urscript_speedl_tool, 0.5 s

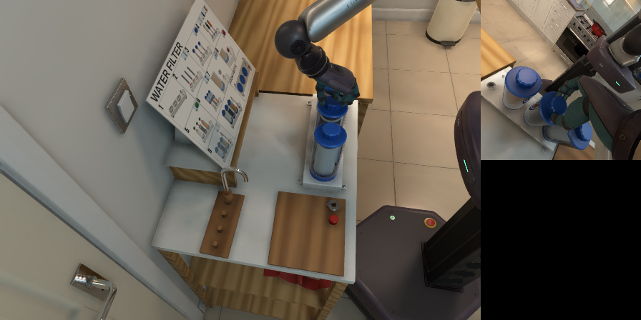R 183 650 621, 0 100 1, 100 0 -1, 35, tips 15 21 124, 25 71 125, 6 71 125, -10 43 56, -22 42 51. Base. Camera 868, -8 82 57, 100 9 0

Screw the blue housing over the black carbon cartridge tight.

speedl(in_tool([0.000, 0.001, 0.000, 0.00, -0.01, 0.41]), a=5)
rq_move(136)
set_thumb([-0.008, -0.059, 0.012])
set_index([0.005, 0.037, 0.006])
set_middle([0.000, 0.030, 0.006])
set_ring([0.000, 0.000, 0.000])
set_little([0.000, 0.000, 0.000])
set_base([0.000, 0.000, 0.000])
